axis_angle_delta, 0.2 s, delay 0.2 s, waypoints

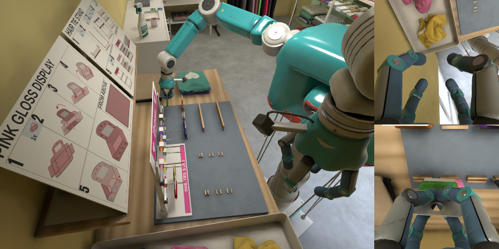R 348 -623 146, 6 -5 -100, 96 27 4, 2, tips 0 -7 122, 7 0 119, 0 9 119, -8 0 122. L 502 141 552, 0 0 -100, 0 -100 0, 42, tips 0 28 123, 28 0 123, 0 -28 123, -28 0 123. Base. Camera 750 185 861, -37 -58 -72, -82 57 -3

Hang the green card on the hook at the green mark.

right position: 1.0 9.5 1.5; rotation: -0.58 -0.81 0.12 2.8; gripper: 0.0; thumb: 0.0 0.9 -0.6; index: -0.9 -0.3 -0.6; middle: -0.1 -0.5 -0.3; ring: 1.3 -0.2 -0.8
left position: 0.0 0.0 0.0; rotation: -0.46 -0.88 0.11 0.1; gripper: 4.2; index: 0.1 0.0 0.0; middle: 0.0 -0.1 0.0; ring: -0.1 0.0 0.0
base: -0.1 0.0 0.0
